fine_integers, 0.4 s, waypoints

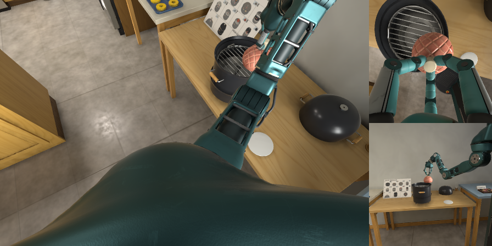R 552 -380 373, 20 -16 -97, -98 -6 -19, 16, tips 0 -17 151, 14 8 150, -14 8 151. Base. Camera 93 -12 776, 44 -8 -89, -17 -99 0
55181,-38029,37255,-22387,21344,-3973,1560,0,-1686,15060,1354,782,15039,-1368,790,15086,0,0,0

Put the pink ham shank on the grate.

63172,-37015,36179,-23017,20590,-4102,68,0,526,13709,-1148,-819,13237,1395,-789,12999,-35,0,-2
